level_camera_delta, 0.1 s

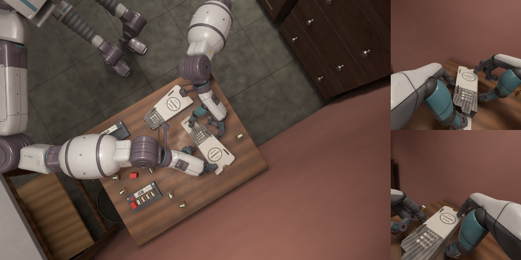R 28 954 -34, 41 90 12, 76 -27 -59, 56, tips 21 6 153, 22 110 154, 9 54 93. L 36 969 74, -27 75 -60, -92 -2 39, 63, tips 22 -1 153, 21 -114 155, 8 -54 93. Base. Camera 1002, 0 100 8, 100 0 0

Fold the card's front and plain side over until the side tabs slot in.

R504503503499510499499t500499500i499499500m500500500 L499500497499509500499t500500500i500500500m500500500 B500500500
